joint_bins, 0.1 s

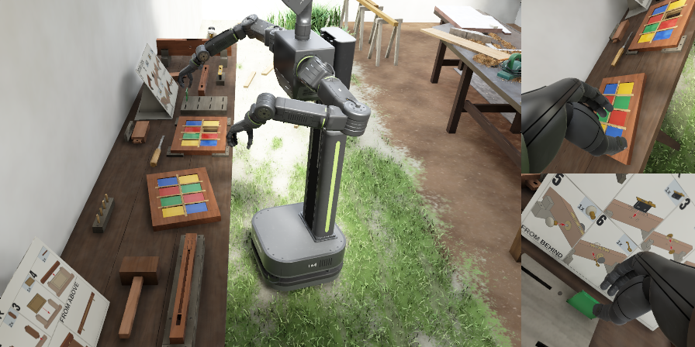R joints 90 87 -120 80 85 -24 15, 459 -594 106, 0 0 -100, 97 -26 0, 21, tips 13 23 105, 18 56 105, 3 56 105, -10 57 102, -23 59 92. L joints 131 100 -125 120 -77 64 154, 397 356 268, 0 0 -100, -70 72 0, 39, tips 13 -14 105, 17 -65 106, 3 -65 105, -11 -66 102, -23 -68 92. Torso joints 737. Base. Camera 747 1710 1076, -25 -79 -55, -96 28 2

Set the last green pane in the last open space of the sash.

124 124 126 124 132 134 126 56 128 130 128 128 126 128 128 127 129 128 126 128 128 127 128 128 128 128 128 128 128 128 125 128 128 128 128 128 128 128 128 128 128 128 128 128 128 128 128 128 128 128
